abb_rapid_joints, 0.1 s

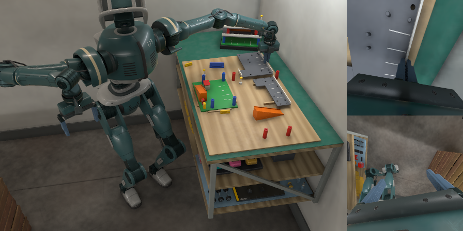R joints 26 109 -6 125 -64 98 -149, 287 -385 257, 0 0 -100, 0 -100 0, 110. L joints 87 90 -106 45 -77 77 -77, 255 767 41, -1 1 -100, 51 86 0, 4. Torso joints 346. Base. Camera 1222 -647 1071, -60 45 -66, 63 78 -4
T_ROB_R: MoveAbsJ [26.3,108.6,-5.5,124.7,-63.7,97.6,-148.7], vmax, fine, tool0;
T_ROB_R: g_MoveTo 110.0;
T_ROB_L: MoveAbsJ [86.6,89.7,-105.8,44.7,-77.0,76.6,-77.2], vmax, fine, tool0;
T_ROB_L: g_MoveTo 3.5;
Set_torso [345.8];
Set_base [0.0,0.0,0.0];

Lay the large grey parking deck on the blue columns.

T_ROB_R: MoveAbsJ [26.6,108.6,-5.8,124.7,-63.7,97.6,-148.8], vmax, fine, tool0;
T_ROB_L: MoveAbsJ [87.8,90.4,-104.3,45.6,-79.2,78.4,-76.6], vmax, fine, tool0;
T_ROB_L: g_MoveTo 0.0;
Set_base [0.1,0.0,0.0];
